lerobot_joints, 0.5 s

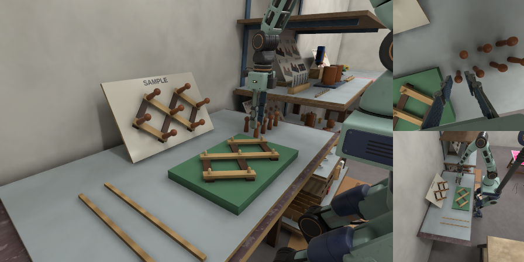R joints -1 26 -11 127 11 28 -19, 403 -57 800, 0 0 -100, 1 -100 0, 38. Torso joints 291. Base. Camera 25 705 1073, 63 -69 -36, -74 -67 0
{"j1.pos": -1.4, "j2.pos": 26.0, "j3.pos": -11.5, "j4.pos": 127.2, "j5.pos": 11.0, "j6.pos": 27.5, "j7.pos": -19.3, "grip.pos": 28, "t1.pos": 290.8, "forward.pos": 0.0, "left.pos": 0.0, "turn_left.pos": 0.0}

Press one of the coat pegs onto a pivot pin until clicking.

{"j1.pos": 0.3, "j2.pos": 30.7, "j3.pos": -9.4, "j4.pos": 127.3, "j5.pos": 12.8, "j6.pos": 22.6, "j7.pos": -20.9, "grip.pos": 28, "t1.pos": 290.8, "forward.pos": 0.1, "left.pos": 0.0, "turn_left.pos": 0.0}
